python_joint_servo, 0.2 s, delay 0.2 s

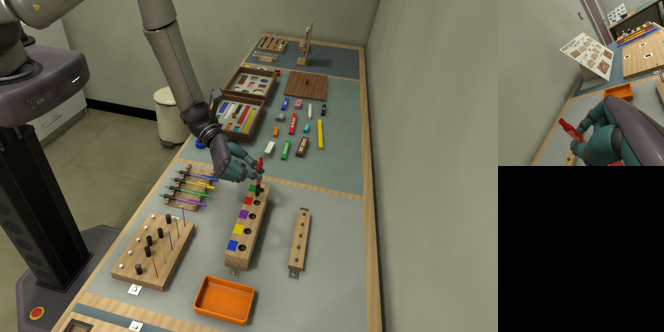R joints -13 68 6 97 59 -70 60, 656 22 148, 93 1 -36, 1 -100 0, 0, tips 15 36 124, 16 58 125, 7 45 63, -10 43 56, -22 42 51. Torso joints 822. Base. Camera 752 -544 649, -16 75 -64, 97 25 5
arm.servo_j([-0.232, 1.193, 0.111, 1.687, 1.025, -1.215, 1.051])
arm.gripper.move(0.000)
arm.move_thumb(0.015, 0.036, 0.124)
arm.move_index(0.016, 0.058, 0.125)
arm.move_middle(0.007, 0.045, 0.063)
arm.move_ring(-0.010, 0.043, 0.056)
arm.move_little(-0.022, 0.042, 0.051)
torso.move(0.822)
base.move(0.000, 0.000, 0.000)

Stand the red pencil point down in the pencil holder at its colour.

arm.servo_j([-0.234, 1.241, 0.108, 1.652, 1.021, -1.218, 1.055])
arm.move_thumb(0.017, 0.047, 0.121)
arm.move_index(0.018, 0.047, 0.122)
arm.move_middle(0.007, 0.045, 0.062)
